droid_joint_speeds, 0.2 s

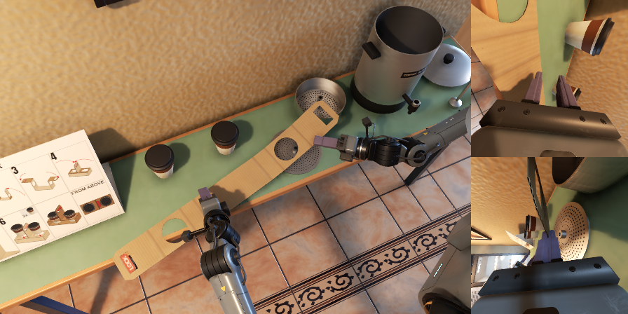R joints 40 59 -85 125 34 -37 -64, 523 -154 69, 91 33 -26, -10 -44 -89, 1. L joints 40 46 -42 94 -38 -23 -23, 669 214 56, 72 -39 -58, 51 -27 82, 30. Torso joints 375. Base. Camera 290 495 1177, 31 -35 -88, -76 -65 -1

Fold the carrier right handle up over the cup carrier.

[0.00, 0.00, 0.00, 0.00, 0.00, 0.00, 0.00, 1.00, -0.01, 0.00, -0.01, -0.01, 0.02, 0.01, -0.02, 0.68, 0.000, 0.000, 0.000, 0.00]
